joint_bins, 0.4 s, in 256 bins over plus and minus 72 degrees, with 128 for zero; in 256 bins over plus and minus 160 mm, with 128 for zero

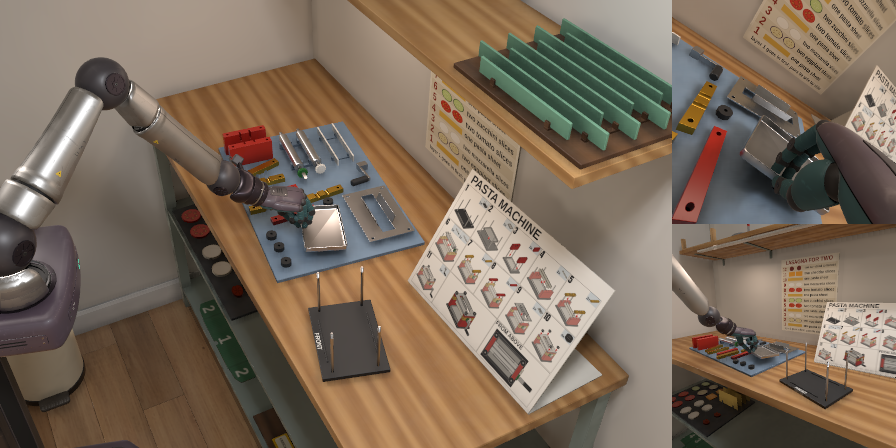R joints -51 63 -22 88 63 -19 -20, 626 300 60, 28 0 -96, 96 0 28, 0, tips 15 41 123, 23 54 125, 5 54 125, -9 40 58, -21 40 53. Torso joints 795. Base. Camera 467 -1138 1290, 13 75 -65, 98 -18 -1

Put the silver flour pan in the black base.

129 126 128 130 126 128 129 0 128 128 128 128 128 128 128 128 128 127 129 128 128 129 127 128 128 128 128
